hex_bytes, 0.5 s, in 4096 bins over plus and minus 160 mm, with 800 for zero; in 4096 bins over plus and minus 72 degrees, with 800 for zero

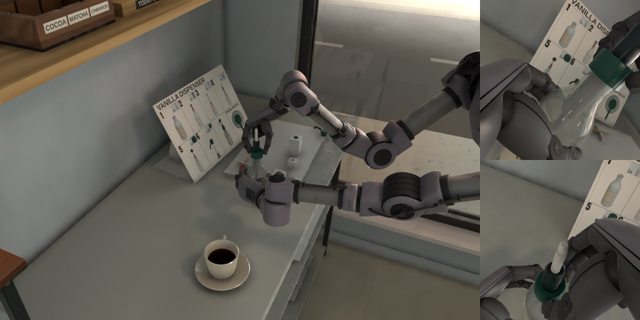R 51 707 1086, -2 93 -36, -88 15 44, 31, tips 14 21 124, 22 69 125, 5 65 124, -12 43 56, -28 40 51. L 55 799 1083, 29 26 92, 96 0 -30, 55, tips 16 -12 124, 24 -82 125, 5 -83 126, -14 -85 122, -35 -79 109. Base. Camera 1694, 0 57 82, 100 0 0

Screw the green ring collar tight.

80D7F28048857BE67A85480779A80281087E80680088280A7FE7F88337FB7F9824800800800800800800947800800800800800800800800800800800800800800800800800800
